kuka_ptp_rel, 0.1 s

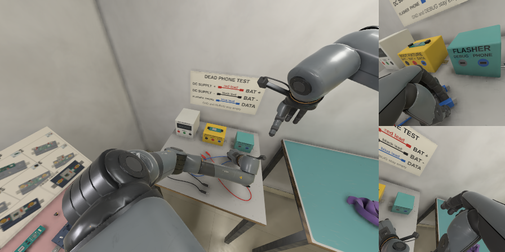R joints 101 36 -67 84 -110 88 -111, 559 88 424, 0 0 -100, 100 0 0, 96, tips 17 -13 122, 29 106 123, 6 107 125, -18 107 121. L joints 36 27 -61 74 3 -86 134, 638 195 25, 30 0 -96, -33 -94 -10, 5, tips 17 -35 123, 24 -58 124, 6 -56 124, -13 -40 64. Torso joints 736. Base. Head 46 41. Camera 109 61 699, 53 55 -65, 72 -69 0

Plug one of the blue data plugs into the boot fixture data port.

R: PTP_REL {A1 -0.02, A2 -0.03, A3 -0.01, A4 -0.08, A5 -0.01, A6 -0.03, A7 -0.05}
L: PTP_REL {A1 -0.03, A2 0.33, A3 0.39, A4 0.85, A5 0.07, A6 -0.56, A7 -0.39}
L: GRIP(0.0)
L: SET_thumb({thumb_x 0.1, thumb_y 1.7, thumb_z 0.7})
L: SET_index({index_x 0.1, index_y -1.2, index_z 0.4})
L: SET_ring({ring_x 0.0, ring_y 0.0, ring_z -1.0})
